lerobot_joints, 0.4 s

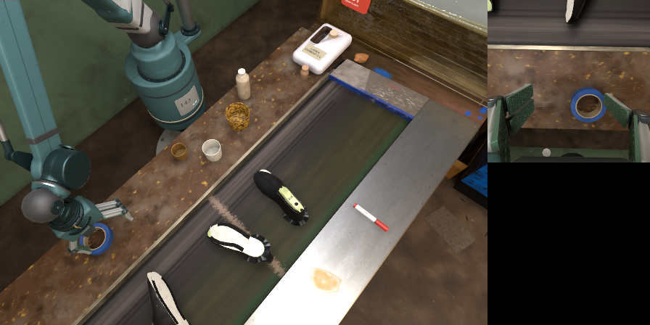R joints 57 29 144 1 90 -57, 424 -587 95, 2 1 -100, 0 -100 -1, 151. Torso joints 53. Camera 954 -373 1040, -34 27 -90, 73 68 -8
{"j1.pos": 56.6, "j2.pos": 28.8, "j3.pos": 144.0, "j4.pos": 1.2, "j5.pos": 90.1, "j6.pos": -56.6, "grip.pos": 92, "t1.pos": 53.0}

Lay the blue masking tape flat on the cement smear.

{"j1.pos": 62.1, "j2.pos": 33.0, "j3.pos": 145.9, "j4.pos": 0.0, "j5.pos": 89.9, "j6.pos": -61.9, "grip.pos": 92, "t1.pos": 53.0}
